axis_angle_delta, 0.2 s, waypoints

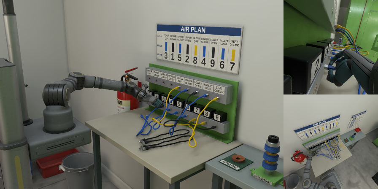R 630 -77 916, 60 -35 -72, -20 -94 29, 1, tips 8 30 90, 17 50 93, 5 38 53. Base. Camera -356 -1190 1426, 58 77 -28, 80 -60 0

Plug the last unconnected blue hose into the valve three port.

position: 0.0 0.0 0.0; rotation: -0.61 0.61 -0.50 0.1; gripper: 0.3; thumb: 0.0 -0.2 0.0; index: -0.1 0.2 0.0; middle: 0.0 0.0 0.0
base: 0.0 0.0 0.0
